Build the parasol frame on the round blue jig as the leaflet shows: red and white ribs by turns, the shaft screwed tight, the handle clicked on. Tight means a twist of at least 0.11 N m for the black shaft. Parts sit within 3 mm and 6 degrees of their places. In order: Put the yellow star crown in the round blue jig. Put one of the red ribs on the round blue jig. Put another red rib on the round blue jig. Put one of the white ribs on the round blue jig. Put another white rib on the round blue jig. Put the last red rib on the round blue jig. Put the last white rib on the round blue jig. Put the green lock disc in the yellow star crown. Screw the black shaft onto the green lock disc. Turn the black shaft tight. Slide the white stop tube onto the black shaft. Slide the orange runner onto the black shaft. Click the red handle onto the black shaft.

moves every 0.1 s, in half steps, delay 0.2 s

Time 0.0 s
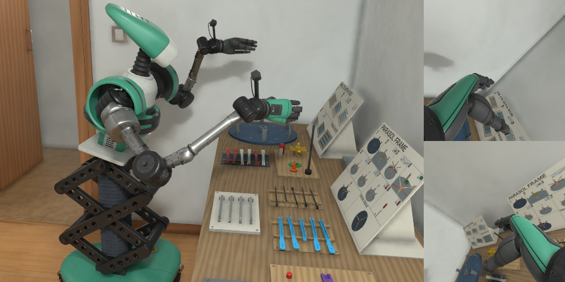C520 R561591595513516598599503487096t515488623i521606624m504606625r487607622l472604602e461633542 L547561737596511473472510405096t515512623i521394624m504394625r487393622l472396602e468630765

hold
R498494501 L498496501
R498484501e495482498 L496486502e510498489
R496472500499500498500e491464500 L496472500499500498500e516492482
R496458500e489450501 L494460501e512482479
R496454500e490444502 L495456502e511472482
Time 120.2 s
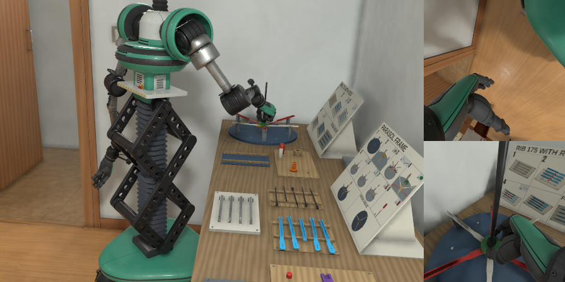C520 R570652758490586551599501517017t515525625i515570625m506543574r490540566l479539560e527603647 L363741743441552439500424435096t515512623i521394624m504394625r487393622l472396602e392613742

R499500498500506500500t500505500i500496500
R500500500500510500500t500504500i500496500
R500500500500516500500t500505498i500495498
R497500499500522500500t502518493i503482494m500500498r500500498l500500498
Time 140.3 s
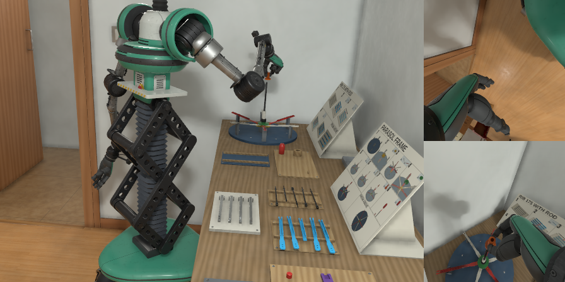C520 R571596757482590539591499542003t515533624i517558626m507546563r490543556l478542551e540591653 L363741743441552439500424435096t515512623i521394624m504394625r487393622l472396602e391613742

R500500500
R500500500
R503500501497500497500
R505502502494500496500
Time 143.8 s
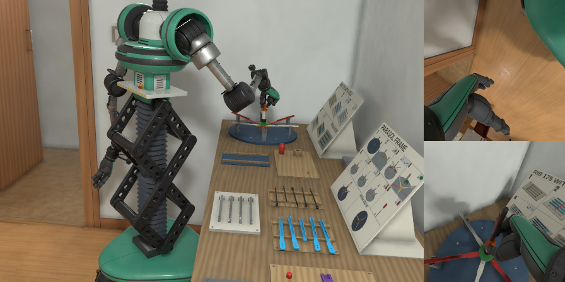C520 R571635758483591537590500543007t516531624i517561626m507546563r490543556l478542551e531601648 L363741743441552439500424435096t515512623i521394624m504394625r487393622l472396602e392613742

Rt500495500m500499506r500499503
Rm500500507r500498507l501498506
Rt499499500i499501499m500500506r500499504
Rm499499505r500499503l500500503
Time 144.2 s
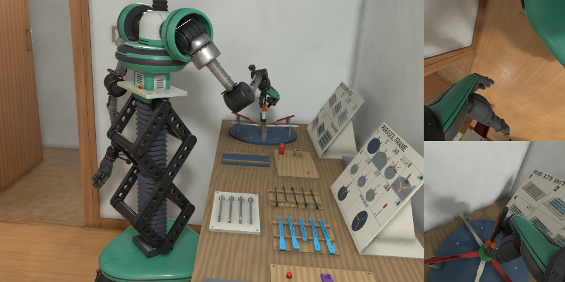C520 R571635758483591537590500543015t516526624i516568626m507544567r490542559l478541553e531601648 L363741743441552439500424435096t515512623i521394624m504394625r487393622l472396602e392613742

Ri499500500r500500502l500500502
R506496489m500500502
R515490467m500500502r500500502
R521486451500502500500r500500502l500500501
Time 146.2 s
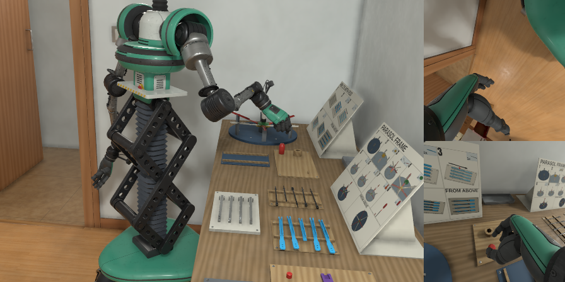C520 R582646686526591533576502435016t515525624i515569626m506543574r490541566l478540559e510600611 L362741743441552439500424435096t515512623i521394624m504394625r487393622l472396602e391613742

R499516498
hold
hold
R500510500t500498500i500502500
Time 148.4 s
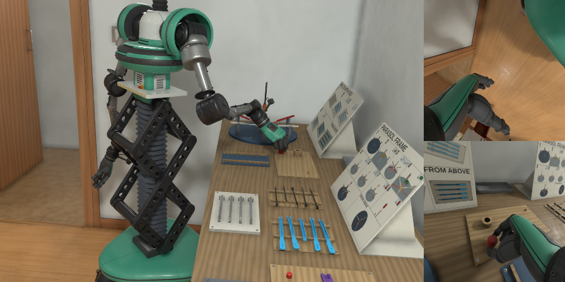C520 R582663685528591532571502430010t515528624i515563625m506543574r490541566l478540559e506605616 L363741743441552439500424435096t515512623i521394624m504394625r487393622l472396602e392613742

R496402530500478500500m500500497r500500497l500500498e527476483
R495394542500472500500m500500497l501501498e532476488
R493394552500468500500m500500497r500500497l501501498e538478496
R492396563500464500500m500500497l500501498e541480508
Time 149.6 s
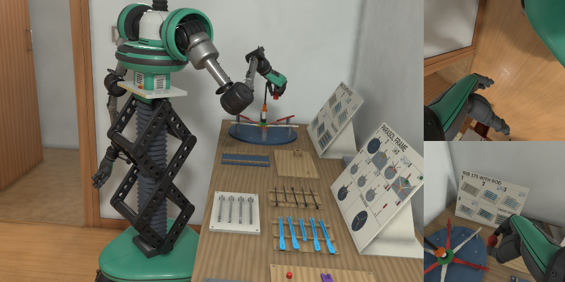C520 R576609721503591542599501489009t515529624i515562625m506544563r490541557l478542551e528596626 L362741743441552439500424435096t515512623i521394624m504394625r487393622l472396602e392613742

R484458609503468501500
R484468600502476499500
R486480585502482499500
R491496561502488499500
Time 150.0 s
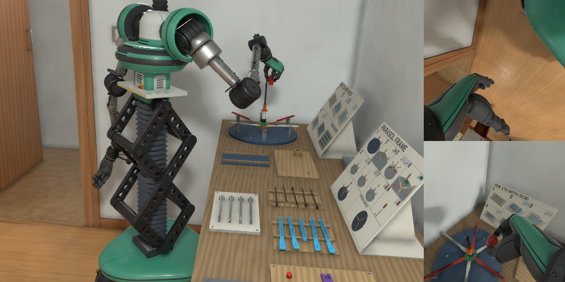C520 R573598743492591541599501517009t515529624i515562625m506545563r490542556l478542551e536595645 L363741743441552439500424435096t515512623i521394624m504394625r487393622l472396602e392613742

R494508540502494499500
R498510519e502498508
hold
R501500497501500502500
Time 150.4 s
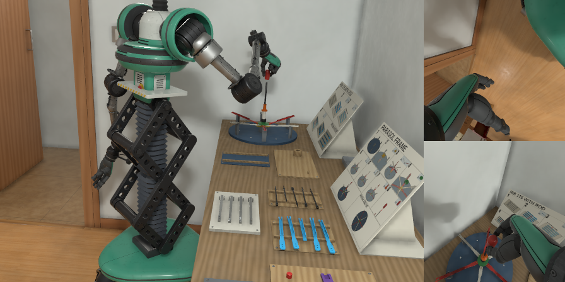C520 R570596757488591540596501526009t515529624i515562625m506545563r490542556l478542551e538593657 L363741743441552439500424435096t515512623i521394624m504394625r487393622l472396602e392613742

hold
R500500500
hold
hold
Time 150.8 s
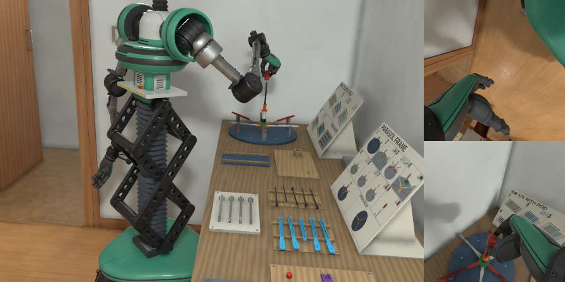C520 R570596758488590541596501527009t515529624i515562625m506545563r490542556l478542551e538593656 L363741743441552439500424435096t515512623i521394624m504394625r487393622l472396602e392613742

R500504500499500498500t504535484i507466483r500501499
R501510502
R501512502499500498500
R500512500
R500512500
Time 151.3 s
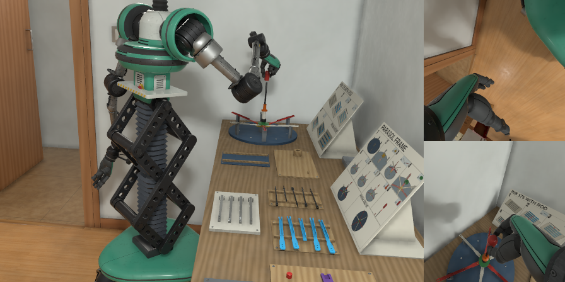C520 R570598758488591541596500526009t515530624i515563625m506545563r490542556l478542551e538593656 L363741743441552439500424435096t515512623i521394624m504394625r487393622l472396602e392613742

R500514500
R500516500
R500516500
R500514500
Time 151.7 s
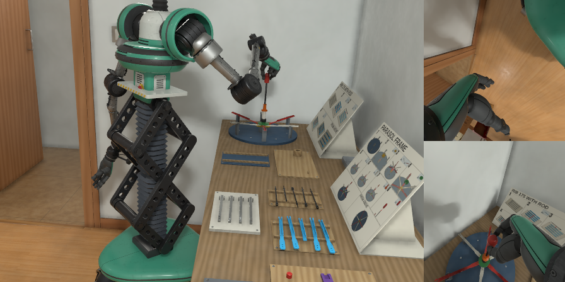C520 R570600758489591540596500527009t515530624i515563625m506545563r490543556l478542551e537594656 L363741743441552439500424435096t515512623i521394624m504394625r487393622l472396602e392613742

R500514500
R500514500
R499516498
R499522498
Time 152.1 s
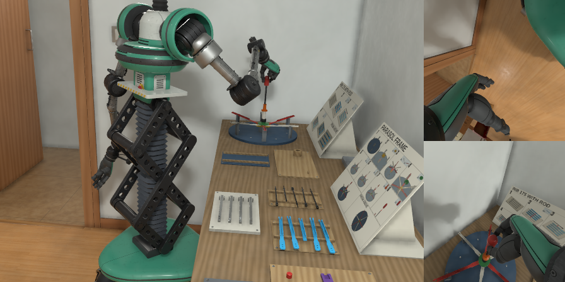C520 R570604758489591541596500527009t515530624i515563625m506545563r490543556l478542551e536595655 L363741743441552439500424435096t515512623i521394624m504394625r487393622l472396602e392613742

R500528500
R500528500
R500526500
hold
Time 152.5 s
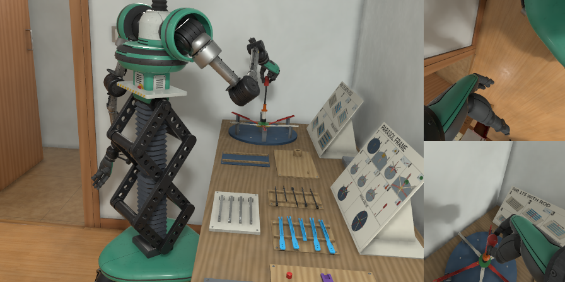C520 R570604758490590542596499527009t516530624i515563625m506545563r490543556l478542551e536596654 L362741743441552439500424435096t515512623i521394624m504394625r487393622l472396602e392613742

hold
R500514500498500501500
R500502500500500500500
R500502500
R500502500500500500500
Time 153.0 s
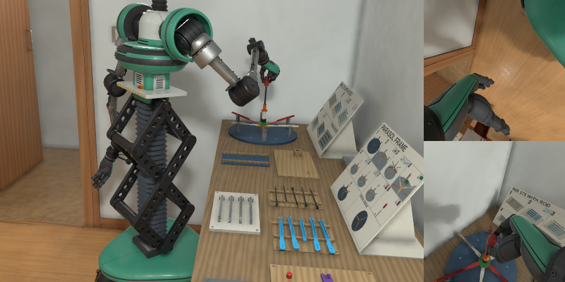C520 R570604758490590542596498527009t516530624i515563625m506545563r490543556l478542551e536596654 L362741743441552439500424435096t515512623i521394624m504394625r487393622l472396602e392613742

hold
hold
Rt501518494i503481493
Rt501500500i500499500
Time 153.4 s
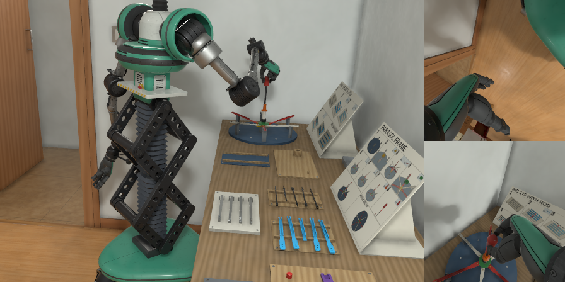C520 R570604758490590542596498527009t516530624i515563625m506545563r490543556l478542551e536596654 L362741743441552439500424435096t515512623i521394624m504394625r487393622l472396602e392613742

Rt500499500i500501500
Rt500499500i500501500
Rt500499500i500501500
Rt500498500i500502500
Rt500492500i500508500m500499504r500500503l500499503
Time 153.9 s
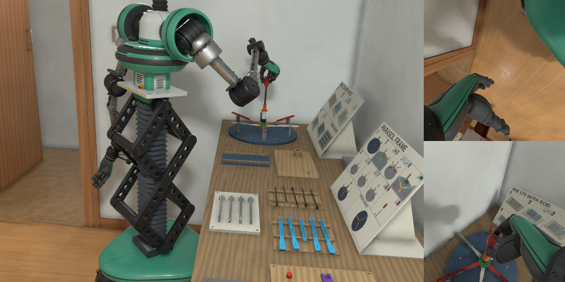C520 R570604758490590542596498527013t516527624i515565626m506545563r490543556l478542551e536596654 L362741743441552439500424435096t515512623i521394624m504394625r487393622l472396602e392613742

Rt499492500i500509499r500499503
Rm500500507r500498507l501498506
Ri500502500m500500506r500499504l501499504
Rm500500506r500500504l500500503
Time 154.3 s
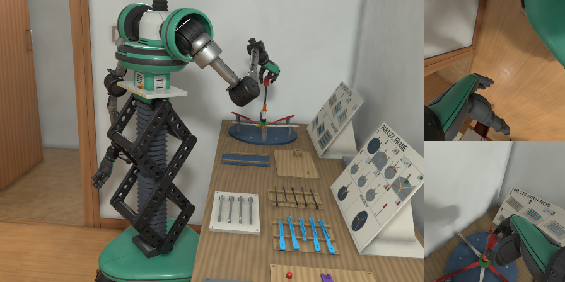C520 R570604758490590542596498527023t515520624i515573625m506544566r490542559l478541554e536596654 L363741743441552439500424435096t515512623i521394624m504394625r487393622l472396602e392613742

Rm500500504r500500502l500500502
R500486500r500500502
R500464500r500500502
R500446496l500500501
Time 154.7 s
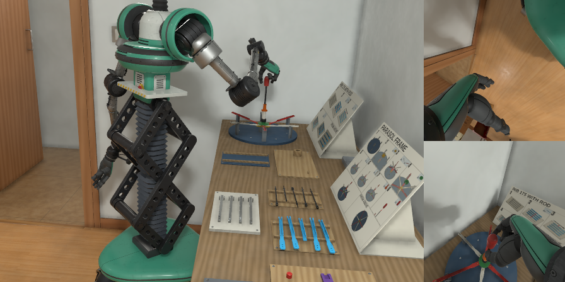C520 R570604758490590542596499527025t515519624i515574625m507544573r490541564l478540558e536596654 L363741743441552439500424435096t515512623i521394624m504394625r487393622l472396602e392613742

R500440491r500499501
R507450466r500499501
R513468432
R522486400e502492409
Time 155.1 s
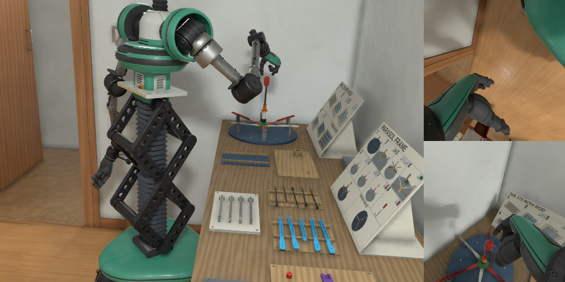C520 R570593756490590542596498527025t515519624i515574625m507544574r490540565l478540559e538593656 L362741743441552439500424435096t515512623i521394624m504394625r487393622l472396602e392613742

R524496379
R523502377
R521508387
R518514410
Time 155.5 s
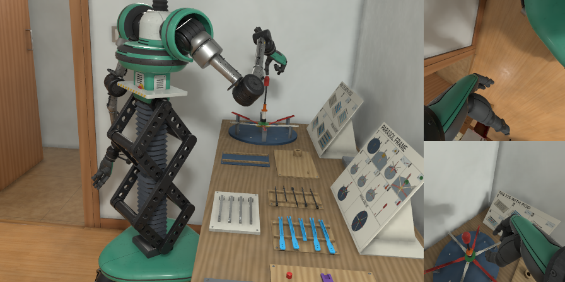C520 R575590734490590542596498527025t515519624i515574625m507544574r490540566l478540559e538592639 L363741743441552439500424435096t515512623i521394624m504394625r487393622l472396602e392613742

R513520437
R508518464
R503510483
hold
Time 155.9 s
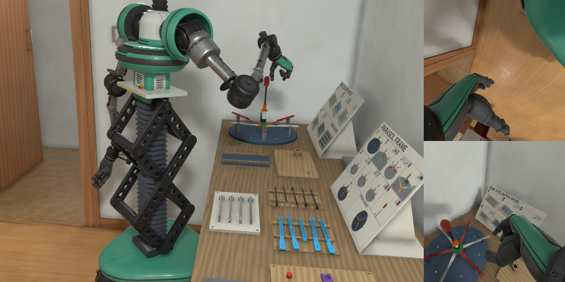C520 R578594717490590542596498527025t515519624i515574625m507544574r490540566l478540559e532589619 L362741743441552439500424435096t515512623i521394624m504394625r487393622l472396602e392613742

hold
hold
hold
hold
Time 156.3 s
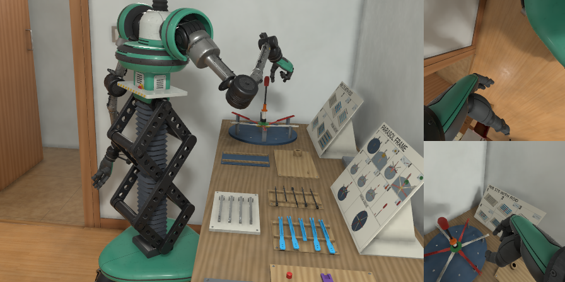C520 R578594716490590542596498527025t515519624i515574625m507544574r490540566l478540559e530588617 L363741743441552439500424435096t515512623i521394624m504394625r487393622l472396602e392613742

hold
hold
hold
hold
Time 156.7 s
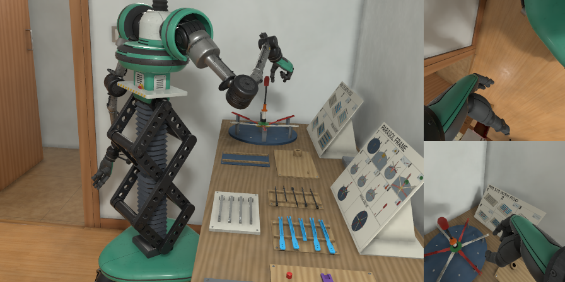C520 R578594716490590542596498527025t515519624i515574625m507544574r490540566l478540559e530588617 L363741743441552439500424435096t515512623i521394624m504394625r487393622l472396602e392613742

hold
hold
hold
hold
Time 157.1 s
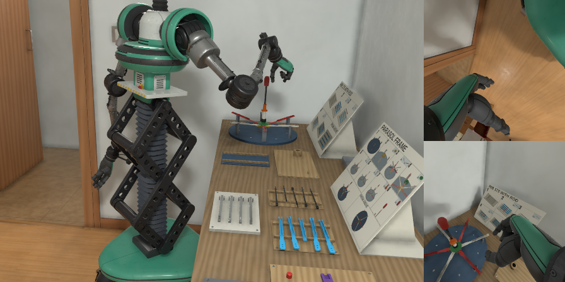C520 R578594716490590542596498527025t515519624i515574625m507544574r490540566l478540559e530588617 L363741743441552439500424435096t515512623i521394624m504394625r487393622l472396602e392613742

done
